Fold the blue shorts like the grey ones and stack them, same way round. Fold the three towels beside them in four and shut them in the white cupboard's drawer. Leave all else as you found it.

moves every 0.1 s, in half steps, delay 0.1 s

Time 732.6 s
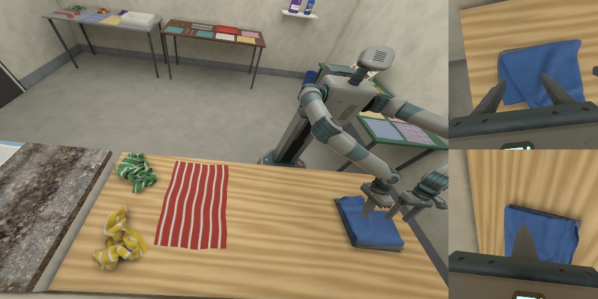C550 R703704316511592462507537593000e625616385 L748704312497594467400500507088e815614385

R500550403 L492550403
R501558414 L494560416
R500564430 L494564433e440560472
R500566456 L495564456
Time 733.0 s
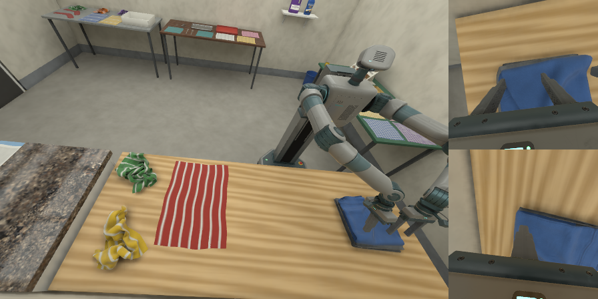C550 R703712300511592463507537593000e633626382 L747712297498594467400500507088e806622380

R499564477 L497562478
R498554493 L497554491
R498544499 L500544500
R499528502 L499528502
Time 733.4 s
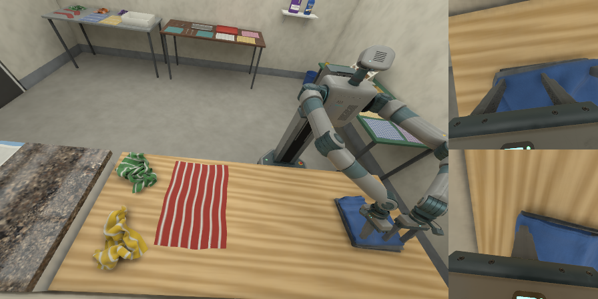C550 R703722296511592462507537593000e639635381 L746722293498594466400500507088e800630378

hold
hold
hold
hold
L499498502
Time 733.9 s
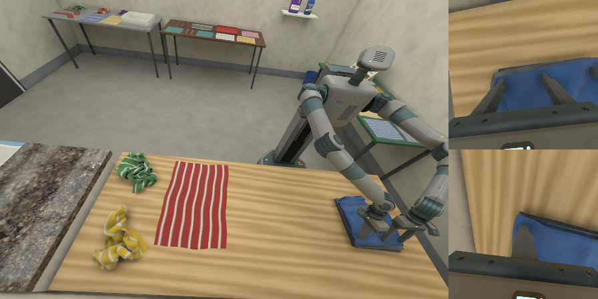C550 R703725296511592462507538592000e639637381 L746725293497594466400500507088e800632377

R499500502
R497502501 L499500502
R497504503 L499504502
R497508503e508506501 L499508502
R497510503 L499512502
R499512502501498498500 L499514504
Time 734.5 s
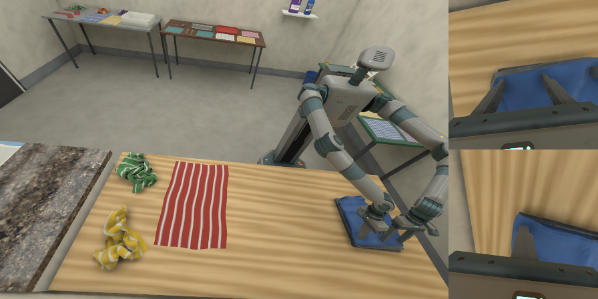C550 R703726296511592462507538592000e639637381 L746726293497594466400500507088e800633377

R499514502 L499516504
R499498502500500500500 L499498502
L499498502500500500503
L499498502500500500503
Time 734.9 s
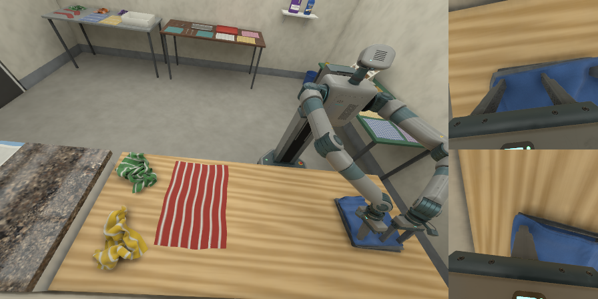C550 R703726296512592462506538592000e640638381 L746726293497594465400500507088e799633377

hold
hold
hold
L499500502501500498497
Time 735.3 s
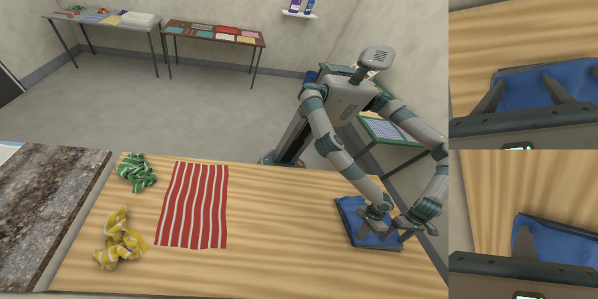C550 R703726296511592462507538592000e640637381 L746726293497594465400500507091e800633377

L499500502501500498490
R498490506503500499500 L498492506501500498490
R499476508504500499500 L495478509503500499490
R499458515509500499500 L490462518504500499490
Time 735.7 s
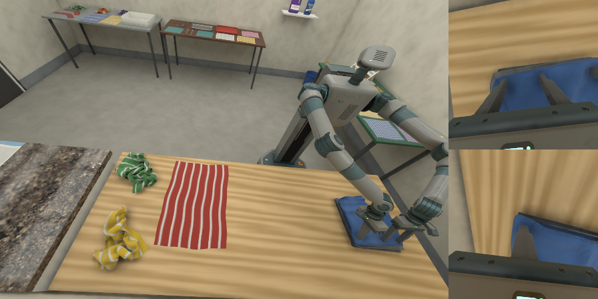C550 R703726296511592462507537593000e640637381 L746725293498594466400500507071e799633377

R501446523513498498500 L484448524506500500490
R499450535515498499500 L479450537508500501490
R500466546513498498500 L476466549511502504464
R502484559511500497500 L476484562513502506500e510488503
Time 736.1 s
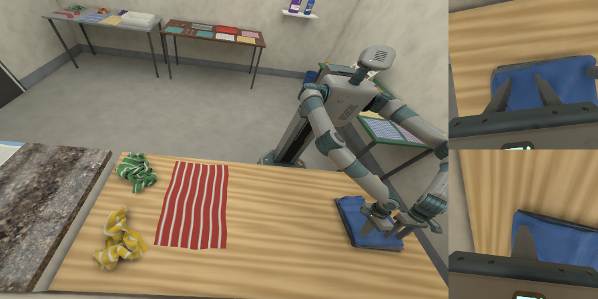C550 R703719299512594468506531595000e638633381 L744719296498595469400500507044e800629378

R502494570512500495500 L472494573511500510488
R503496581512500495500 L471496583511500510500
R501496589512500495500 L470498591511500510495
R503496594511500497500 L473496594513502511500
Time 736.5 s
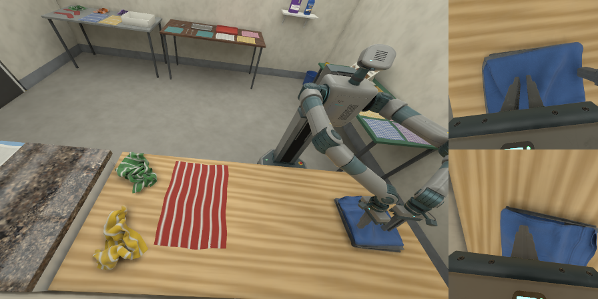C550 R704718310514596474507525597000e633630382 L740718307493597475400495507011e804626379

R501498595511498497500 L477498596513502511500e532498512
R503500594511498497500 L484498594511500510500e532498512
R501502587511498497500 L490502587512500508500e533496515
R501512580509500497500 L497512581511500506500
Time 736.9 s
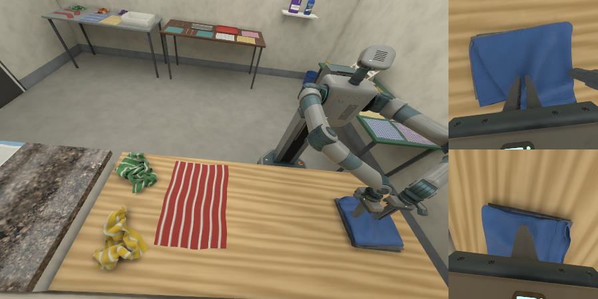C550 R705718324516597480507520598000e626628383 L736718322488597481401489507011e810625381

R501530574509500499500 L501530574510502503503
R502542572509500499500 L504542571508502502500
R500544571e491514501 L506544571506502500496
R499536569e489508503 L509536570
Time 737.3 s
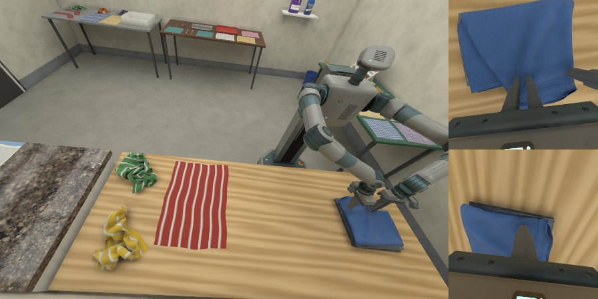C550 R705722336517597484507515599000e622629384 L737722333486598486401487507014e815626383

R499524569e489506503 L511524569
R499512561e489508503 L512514561502500501500
R501506549e493502502 L510506547
R500504534 L506502533
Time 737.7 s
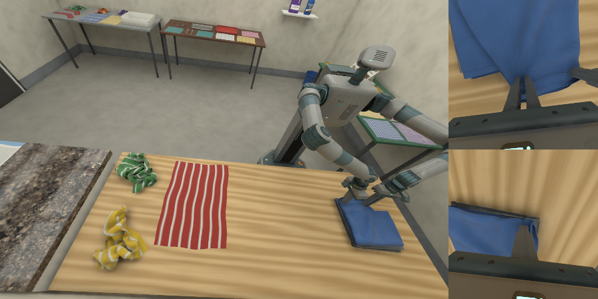C550 R705726346517597485507514599000e620629384 L738726343486598487401487507010e819628385

hold
hold
hold
hold
hold
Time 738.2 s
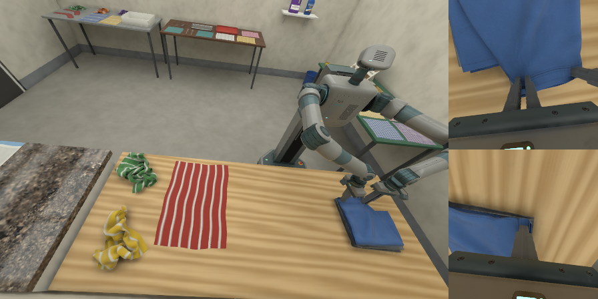C550 R705727349517597485507514599000e619629385 L739727346485598487401486507010e821628386

R499498504 L501500504
R501500504 L501502504
R500504506 L502506507
R501506509 L501508509
R501508511 L503508509
R501506511502500501500 L503510509
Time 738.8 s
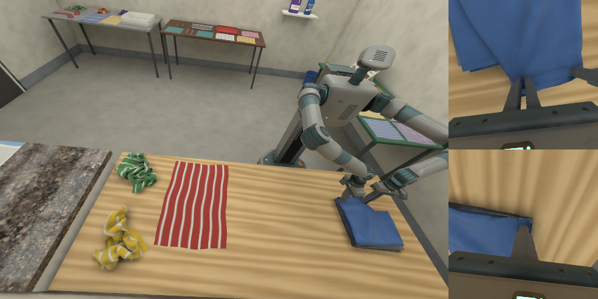C550 R705727349517597485507514599000e619629385 L739727347485598487401486507010e821628387

R498496499500500500500 L500498500
R499496497
hold
hold
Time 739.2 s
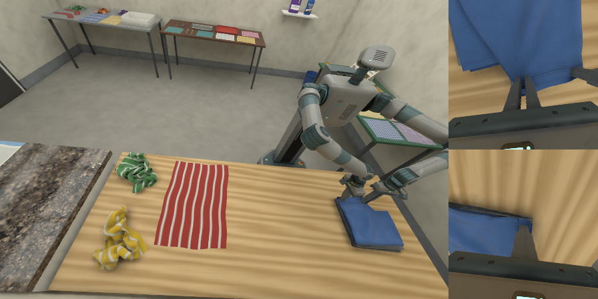C550 R705727349517597485507514599000e619629385 L739727347485598487401486507010e821628387

hold
hold
R499480508 L500482506
R498458512502500501500 L503464511
R497432516502496501500 L506436515498498499500
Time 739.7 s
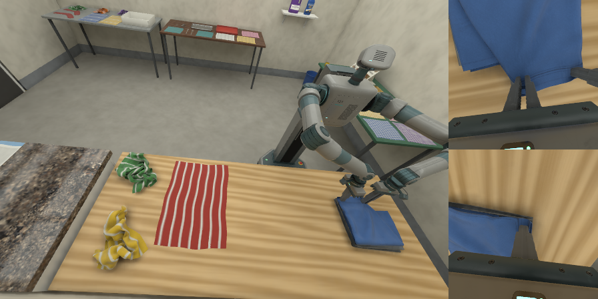C550 R705726349517597485507514599000e619629385 L739726347485598488401486507010e821628387

R495414515501490503510 L508418515497498497503
R489408513503480505507 L509408511497500495500e505444510
R482408509504470508512 L508410507499500491506
R473414506506464508500 L507414504499500489500
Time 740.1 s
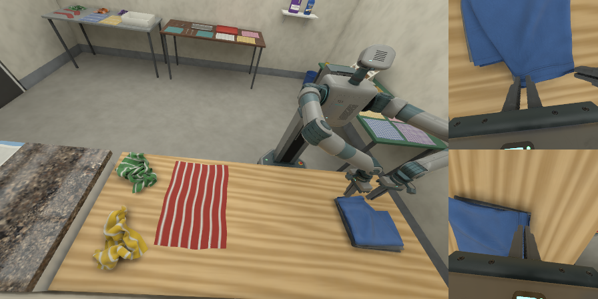C550 R705716351516598487502513599004e617622386 L741716349487598486401487507013e824622389

R465418503508460509518 L508420502500500487509
R456422505508458509500 L508424502500500487500
R449428507507458511511 L508428502500500487508
R446438505506460508500 L508436502499500489500
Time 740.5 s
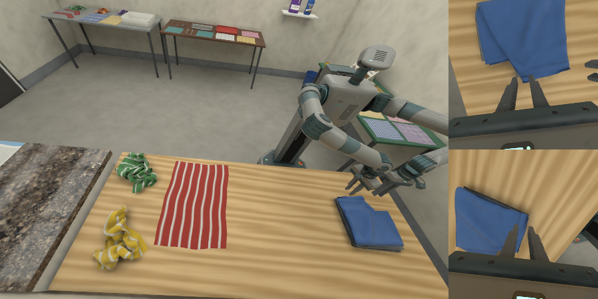C550 R699701352513599494478509597035e614615388 L742702349493599486400494507036e823613390

R446450505506466508505e479474514 L508446501499500491504
R454464506504472506500e479484512 L506462500501500492500
R465474505503478505500 L504474501
R477484505 L501484503
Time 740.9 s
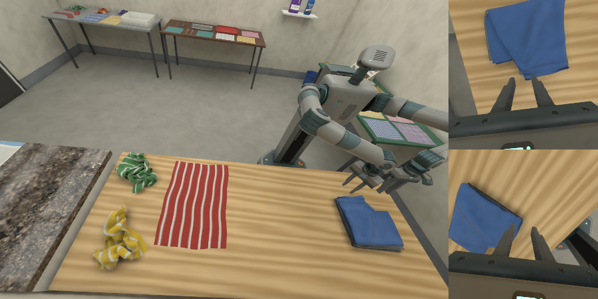C550 R692694352510599498462505592040e610610391 L743694349498599486400498507040e821607390

L501490503e494488500
R495496503 Le492494498
hold
hold
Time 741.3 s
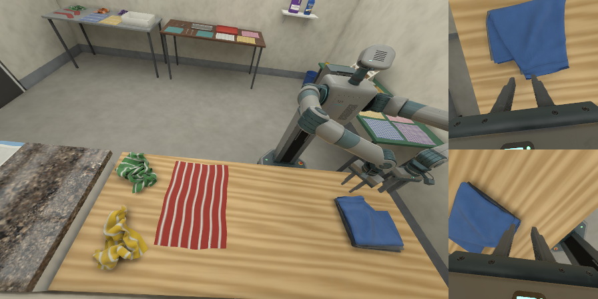C550 R689692353509600500457504590040e608610391 L744692349499599486400500507040e821605390

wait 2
B500497500
B501492500
B502487500
B503481500
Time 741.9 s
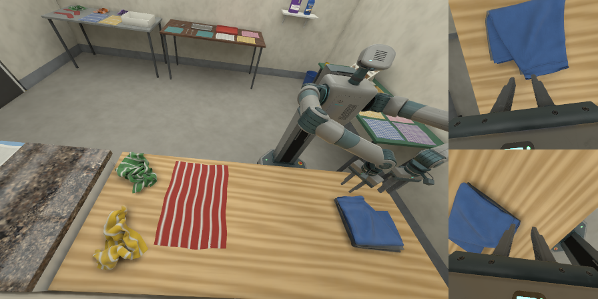C550 R688692353509600500457504590040e607610391 L743693349499599486400500507040e819605390

B503475500
B504470500
B504466499
B505461499
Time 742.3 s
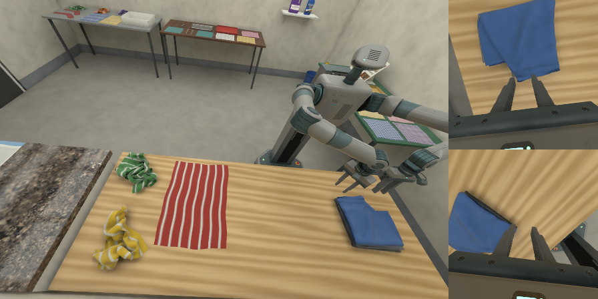C550 R678692352509600500457504590040e597610391 L733693348499599486400500507040e809605390

B505455500
B506451500
B507447500
B508443499
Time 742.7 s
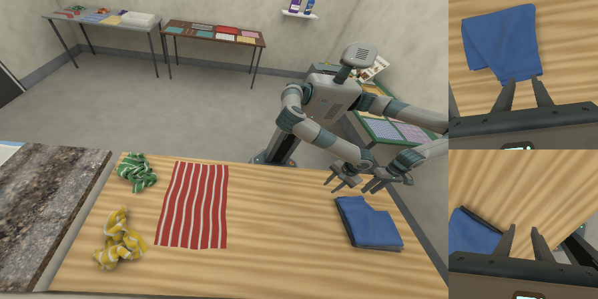C550 R659692351509600500457504590040e578610390 L714693347499599486400500507040e791605388

B508439499
B508436499
B508434500
B508431500
